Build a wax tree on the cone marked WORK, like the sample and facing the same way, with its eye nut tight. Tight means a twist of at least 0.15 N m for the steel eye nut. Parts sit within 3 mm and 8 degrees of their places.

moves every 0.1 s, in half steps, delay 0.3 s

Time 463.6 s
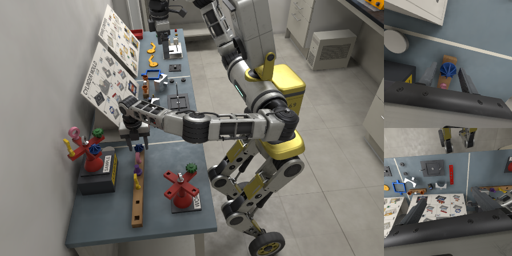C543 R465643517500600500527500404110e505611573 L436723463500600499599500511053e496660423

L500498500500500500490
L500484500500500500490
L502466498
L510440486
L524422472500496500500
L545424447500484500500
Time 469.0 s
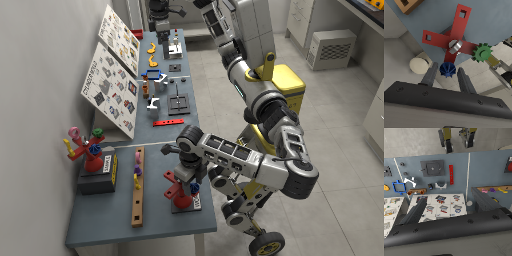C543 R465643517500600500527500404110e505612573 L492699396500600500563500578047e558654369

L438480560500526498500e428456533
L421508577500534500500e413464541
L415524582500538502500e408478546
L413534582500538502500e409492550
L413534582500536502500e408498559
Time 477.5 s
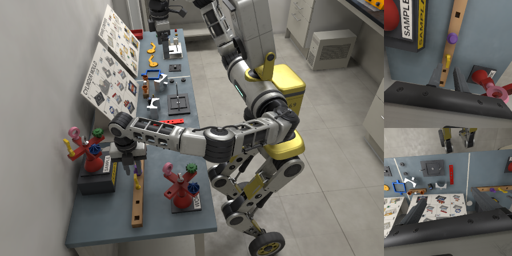C543 R465643517500600500527500404110e505611573 L441704416500600500600500510028e510652396

L500518502500498500500
L498534502
L498548500
L500550500
L500538500
L500520500
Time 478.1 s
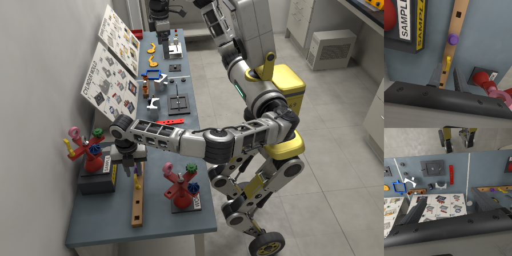C543 R465643517500600500527500404110e505611573 L441707417500600500599500510028e510654396

L500508500
L500504500500500500472
hold
hold
hold
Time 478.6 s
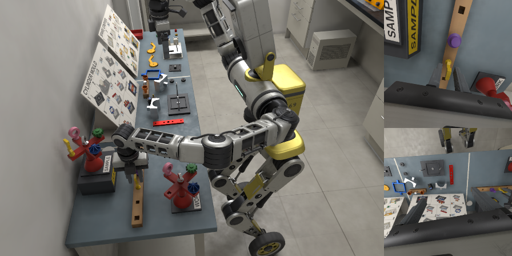C543 R465643517500600500527500404110e505611573 L441716417500600500599500510028e510657395

L500496500
L500484500
L502470500
L513450492500498500500
L529436479500490500500
L551430462500466500500e549458462
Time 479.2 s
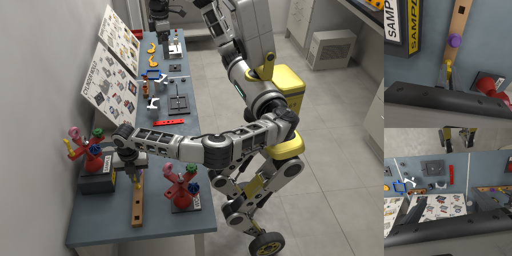C543 R465643517500600500527500404110e505611573 L441714417500600500599500510008e510657395

L569432449500444498500e565458452
L578436442500436498500e575466448
L580442441500438498500
L578450444500438498500
L571460449500438500500
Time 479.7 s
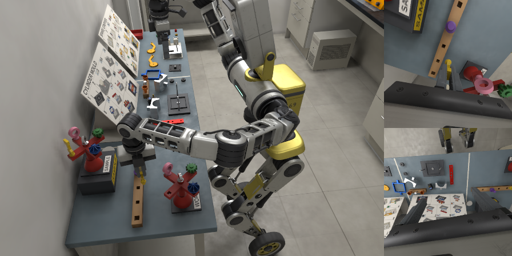C543 R465643517500600500527500404110e505611573 L451698409500600500594501533008e520648388

L555478461500458500500
L537494474500482498500
L518504485
L505508493
hold
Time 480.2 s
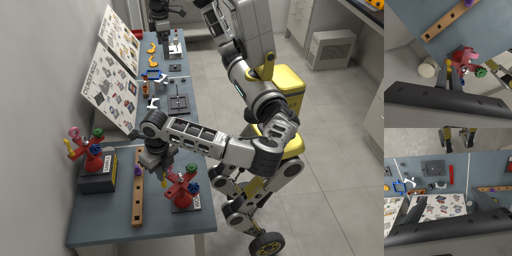C543 R465643517500600500527500404110e505611573 L470686396499600500565501576008e539645377

L500504500
hold
hold
hold
hold
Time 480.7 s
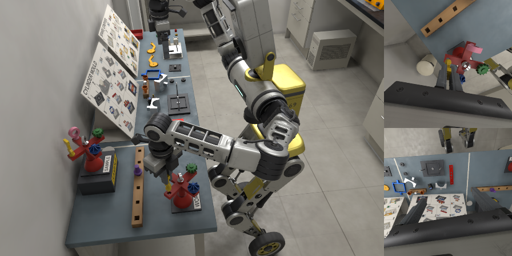C543 R465643517500600500527500404110e505611573 L472688394500600499564500577008e541646376

hold
L500506500502502502500
L500512498
L500518498
L500522500
L500520500
L500514500
L500508500
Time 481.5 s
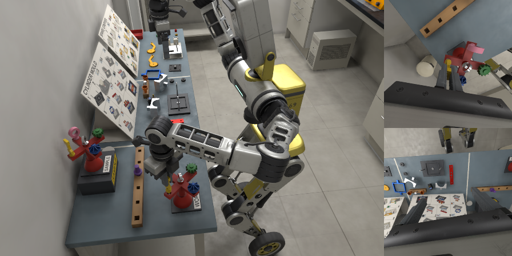C543 R465643517500600500527500404110e505611573 L472690394500600500565500576008e541647375

hold
hold
L500500500500500500513
hold
hold
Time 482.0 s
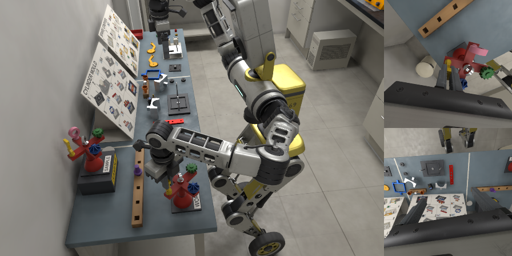C543 R465643517500600500527500404110e505611573 L472693394500600500565500576008e542648375

hold
L500498500
L500486500
L498470500
L498444502e496470515
L499420508500500500539
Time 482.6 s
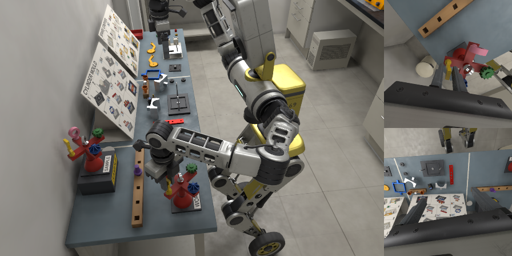C543 R465643517500600500527500404110e505611573 L473693394500600500565500576021e542648375

L498412529
L497420547
L495444549
L496466541
L498482527
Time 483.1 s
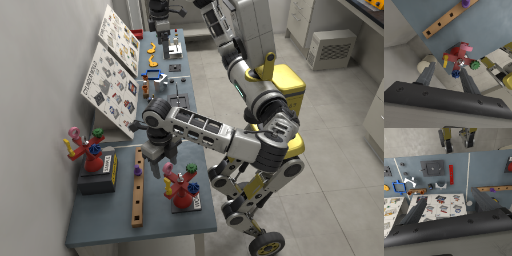C543 R465643517500600500527500404110e505611573 L472675398500600500565500576060e540641379

L500490514
L499496506
L499498504
hold
hold
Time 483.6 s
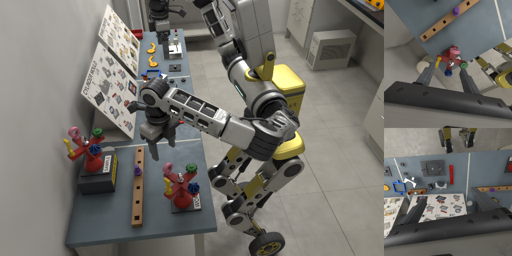C543 R465643517500600500527500404110e505611573 L471668406500600500565500576060e536636383

hold
hold
hold
hold
hold
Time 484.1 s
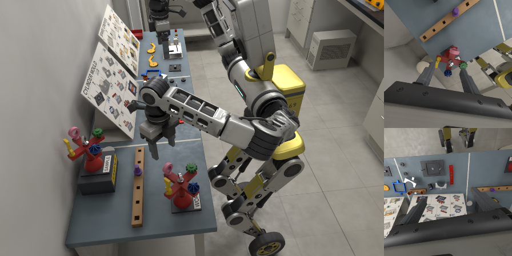C543 R465643517500600500527500404110e505611573 L471668406500600500565500576060e536636384

hold
hold
hold
hold
hold
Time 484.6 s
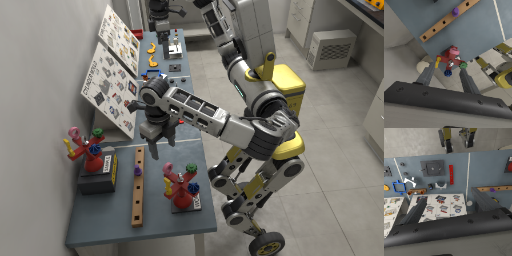C543 R465643517500600500527500404110e505611573 L471668406500600500565500576060e536636384

done
